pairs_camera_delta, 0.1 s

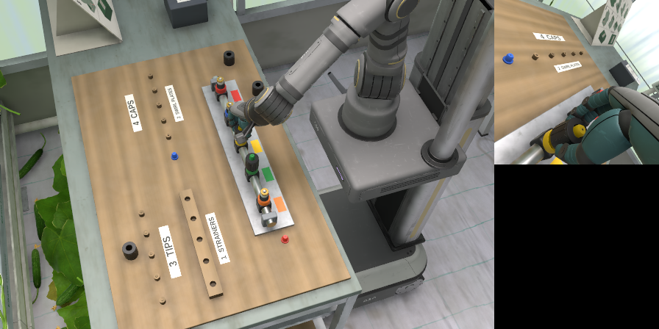R -14 -79 1318, 1 56 83, -56 -69 47, 23, tips 13 20 104, 21 56 105, 6 55 105. Base. Camera 1135, 0 -57 -82

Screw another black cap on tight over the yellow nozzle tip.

position x=+1 y=+1 z=-3 rotation rx=+0.0 ry=+21.1 rz=+31.6 grip=-15 thumb thumb_x=+3 thumb_y=+15 thumb_z=-4 index index_x=-1 index_y=-9 index_z=-2 middle middle_x=+0 middle_y=-8 middle_z=-3 | base forward=+0 left=+0 turn_left=+0.0
